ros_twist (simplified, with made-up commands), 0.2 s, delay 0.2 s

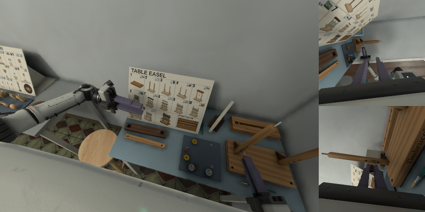R 348 -299 822, 97 25 -3, -3 0 -100, 14. L 410 172 940, -8 -100 -4, 6 -5 100, 30. Base. Head 14 53. Camera 142 18 1353, 59 15 -80, 25 -97 0

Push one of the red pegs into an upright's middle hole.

right_twist: {linear: {x: 0.003, y: 0.001, z: 0.002}, angular: {x: 0.00, y: 0.00, z: 0.00}}
right_gripper: {position: 0.000}
left_twist: {linear: {x: 0.000, y: 0.000, z: 0.000}, angular: {x: 0.00, y: 0.00, z: 0.00}}
left_gripper: {position: 0.030}
cmd_vel: {linear: {x: 0.000, y: 0.000}, angular: {z: 0.00}}
head: {pan: 0.00, tilt: 0.00}
